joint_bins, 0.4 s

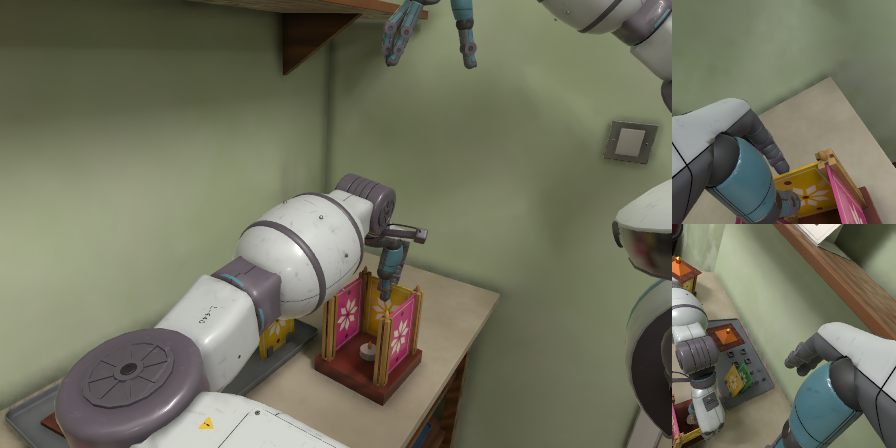R joints 28 123 43 85 134 -85 -12, 598 -417 1398, 0 0 -100, 82 57 0, 119, tips 21 -14 152, 30 130 154, 6 130 155. L joints 125 7 -80 99 84 -58 11, 600 -332 964, 2 -8 -100, -14 99 -8, 12, tips 22 -34 153, 23 -79 156, 9 -54 86. Torso joints 295. Base. Camera 283 417 1411, 48 -80 -37, -85 -53 4

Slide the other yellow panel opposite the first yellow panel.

128 128 128 128 128 128 128 255 128 128 128 128 128 128 128 128 128 128 128 128 128 128 128 128 23 128 124 128 129 134 127 128 129 130 128 128 128 128
